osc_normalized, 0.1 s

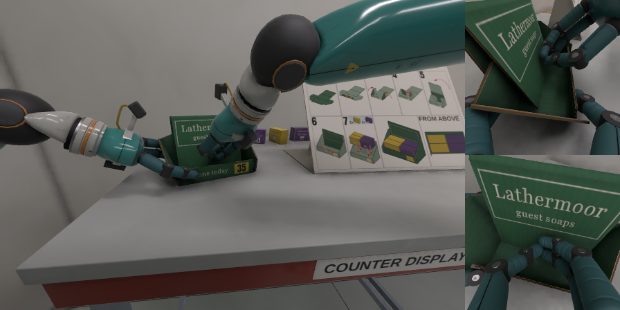R 530 91 46, 56 48 -68, 70 -71 8, 0, tips 0 -8 142, 12 3 145, -12 3 146. L 498 155 29, 55 -70 -46, -80 -59 -6, 86, tips 0 53 145, 12 -50 147, -12 -49 146. Base. Head 7 19. Camera 195 11 158, 94 11 -32, 12 -99 0

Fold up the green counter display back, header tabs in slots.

[-0.022, 0.030, -0.019, 0.005, -0.011, 0.006, 1.00, 0.000, 0.064, -0.035, 0.000, -0.050, -0.027, 0.000, -0.048, -0.027, 0.000, 0.000, 0.000, 0.000, 0.000, 0.000, -0.12, 0.000, 0.000, 0.000, 0.000, 0.000, 0.000, 0.000, 0.000, 0.000, 0.000, 0.000, 0.000, 0.000, 0.000]
